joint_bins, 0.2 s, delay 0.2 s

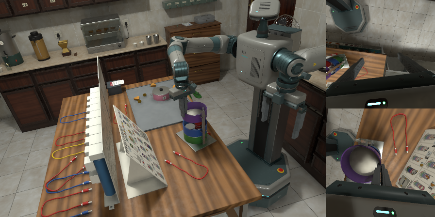R joints 104 3 -98 69 -74 88 -26, 666 62 197, 0 0 -100, 100 0 0, 3. L joints -19 123 22 100 121 -85 21, 506 502 305, 0 0 -100, 0 100 0, 128. Torso joints 688. Base. Camera 1219 963 915, -37 -76 -53, -86 49 -11

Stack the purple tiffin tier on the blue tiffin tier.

126 128 127 129 127 126 128 0 128 128 128 128 128 128 128 255 128 128 128 128
